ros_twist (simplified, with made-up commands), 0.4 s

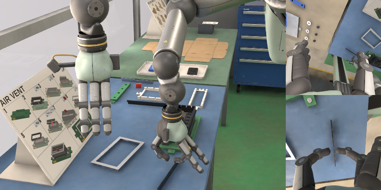R 369 114 45, 0 0 -100, -99 16 0, 12, tips 0 -16 129, 23 102 130, 0 14 130, -23 99 132. L 478 392 325, -1 1 -100, 34 -94 -1, 126, tips 0 76 145, 23 -74 147, 0 -74 147, -23 -74 147. Base. Camera 166 1087 679, 26 -88 -38, -96 -28 -2

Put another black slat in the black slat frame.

right_twist: {linear: {x: 0.000, y: 0.004, z: -0.003}, angular: {x: 0.00, y: 0.00, z: 0.00}}
right_gripper: {position: 0.013}
right_thumb: {thumb_x: 0.000, thumb_y: 0.000, thumb_z: 0.000}
right_index: {index_x: 0.000, index_y: 0.000, index_z: 0.000}
right_middle: {middle_x: 0.000, middle_y: 0.000, middle_z: 0.000}
right_ring: {ring_x: 0.000, ring_y: -0.002, ring_z: 0.004}
left_twist: {linear: {x: 0.000, y: 0.000, z: 0.000}, angular: {x: 0.00, y: 0.00, z: 0.00}}
left_gripper: {position: 0.126}
left_thumb: {thumb_x: 0.000, thumb_y: 0.000, thumb_z: 0.000}
left_index: {index_x: 0.000, index_y: 0.000, index_z: 0.000}
left_middle: {middle_x: 0.000, middle_y: 0.000, middle_z: 0.000}
left_ring: {ring_x: 0.000, ring_y: 0.000, ring_z: 0.000}
cmd_vel: {linear: {x: 0.000, y: 0.000}, angular: {z: 0.000}}
